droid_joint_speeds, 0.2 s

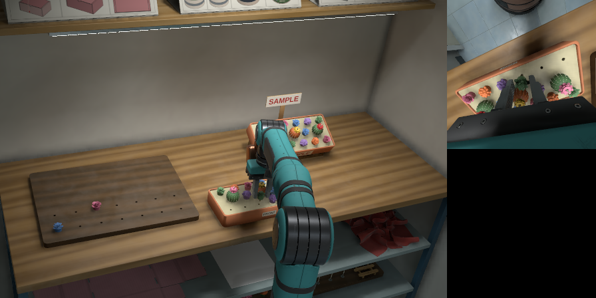R joints 11 -1 104 0 77 -11, 630 -110 90, 0 0 -100, -1 100 0, 31. Base. Camera -756 440 1190, 81 -24 -54, -22 -97 10

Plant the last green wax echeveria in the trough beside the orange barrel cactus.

[0.00, 0.00, 0.00, 0.00, -0.01, 0.00, 0.74, 0.000, 0.000, 0.00]
